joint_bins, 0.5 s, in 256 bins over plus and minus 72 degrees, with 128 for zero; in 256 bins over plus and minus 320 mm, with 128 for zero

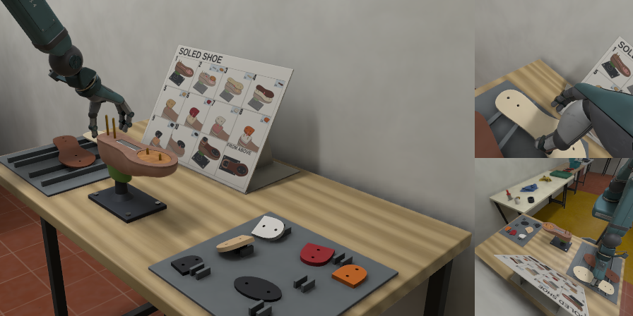R joints -98 45 103 -6 10, -44 594 841, -10 0 -99, 0 100 0, 67, tips 15 6 125, 21 88 126, 4 88 126. Torso joints 634. Base. Camera 1180 -76 1306, -68 63 -37, 68 74 0

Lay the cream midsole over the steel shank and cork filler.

128 130 127 127 128 177 128 128 128 128 128 128 128 128 128 128 128 128 128
